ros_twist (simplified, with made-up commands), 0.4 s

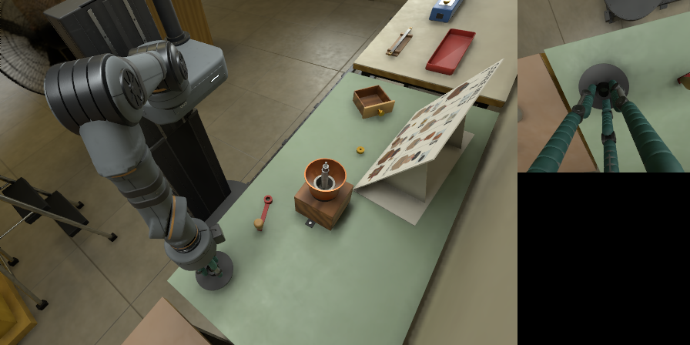R 428 -291 38, 0 0 -100, -50 87 0, 31. Base. Camera 754 -335 759, -46 40 -80, 78 61 -15

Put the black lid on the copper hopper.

twist: {linear: {x: 0.051, y: 0.130, z: 0.139}, angular: {x: 0.00, y: 0.00, z: 0.00}}
gripper: {position: 0.025}
cmd_vel: {linear: {x: 0.000, y: 0.000}, angular: {z: 0.000}}
